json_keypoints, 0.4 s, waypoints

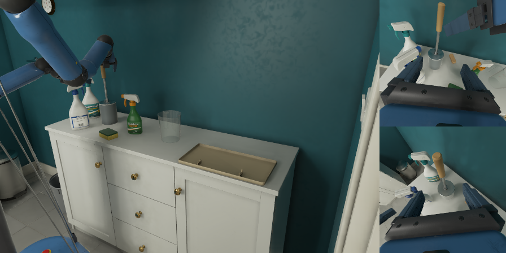R 609 211 341, 31 65 -69, 90 -43 0, 94. L 465 211 306, 86 22 -47, 25 -97 0, 94. Base. Camera -253 -1158 604, 70 61 -37, 65 -76 -2
{"right": {"points": [571.6, 132.9, 423.8, 557.1, 235.6, 340.7, 659.9, 186.6, 340.4]}, "left": {"points": [362.1, 184.9, 362.2, 479.0, 156.3, 306.0, 450.6, 266.4, 305.9]}, "base": [0.0, 0.0, 0.000]}

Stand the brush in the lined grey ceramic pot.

{"done": true}
